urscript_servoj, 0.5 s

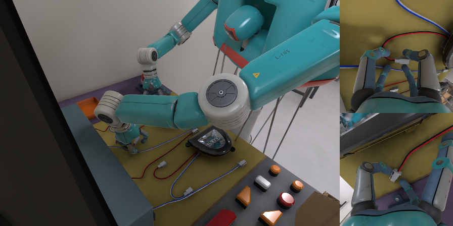R joints 28 31 -47 94 -126 84 -76, 369 -152 866, -10 23 -97, 56 -79 -25, 25, tips 0 -20 111, 96 0 109, 0 18 110, -96 0 109. L joints 56 14 -57 44 -104 79 -64, 488 91 884, -24 -24 -94, -8 -96 27, 40, tips 0 27 123, 27 0 123, 0 -27 123, -27 0 123. Torso joints 610. Base. Camera 497 575 1403, -20 -75 -63, -97 24 3
servoj([0.4857, 0.5382, -0.8262, 1.6448, -2.1917, 1.4574, -1.3257]) # right
rq_move(205) # right
set_thumb([0.000, -0.020, 0.111]) # right
set_index([0.096, 0.000, 0.109]) # right
set_middle([0.000, 0.018, 0.110]) # right
set_ring([-0.096, 0.000, 0.109]) # right
servoj([0.9757, 0.2436, -0.9865, 0.7752, -1.8110, 1.3850, -1.1217]) # left
rq_move(174) # left
set_thumb([0.000, 0.027, 0.123]) # left
set_index([0.027, 0.000, 0.123]) # left
set_middle([0.000, -0.027, 0.123]) # left
set_ring([-0.027, 0.000, 0.123]) # left
set_torso([0.610])
set_base([0.000, 0.000, 0.0000])

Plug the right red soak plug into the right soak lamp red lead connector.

servoj([0.4853, 0.5420, -0.8146, 1.6238, -2.1515, 1.4422, -1.3720]) # right
rq_move(195) # right
set_thumb([0.000, -0.021, 0.111]) # right
set_middle([0.000, 0.023, 0.112]) # right
set_ring([-0.095, 0.000, 0.109]) # right
servoj([0.9777, 0.2406, -0.9862, 0.7663, -1.8101, 1.3845, -1.1266]) # left
rq_move(172) # left
set_middle([0.000, -0.028, 0.124]) # left
set_base([0.000, 0.000, 0.0001])
